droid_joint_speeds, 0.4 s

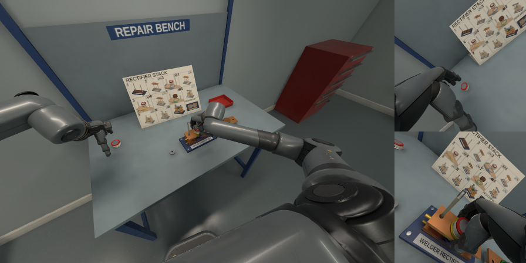R joints 29 57 -44 113 36 -61 45, 595 -194 67, 1 0 -100, 98 21 1, 50, tips 17 12 124, 26 79 125, 6 79 125, -13 40 64. L joints 74 82 -72 112 -115 61 -119, 560 206 176, 1 -1 -100, -100 -10 -1, 96, tips 17 13 122, 29 -106 123, 6 -107 125, -18 -107 121. Torso joints 690. Base. Head -19 47. Camera 126 -27 594, 64 -23 -73, -33 -94 0

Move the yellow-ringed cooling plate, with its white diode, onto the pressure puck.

[0.01, 0.01, 0.01, 0.01, 0.01, -0.01, 0.00, 0.64, 0.002, 0.012, -0.003, 0.000, -0.011, -0.001, 0.000, -0.012, -0.003, 0.000, 0.000, -0.010, 0.00, 0.00, 0.00, 0.00, 0.00, 0.00, 0.00, 0.00, 0.000, 0.000, 0.000, 0.000, 0.000, 0.000, 0.000, 0.000, 0.000, 0.000, 0.000, 0.000, 0.000, 0.000, 0.000, 0.000, 0.00, 0.00]
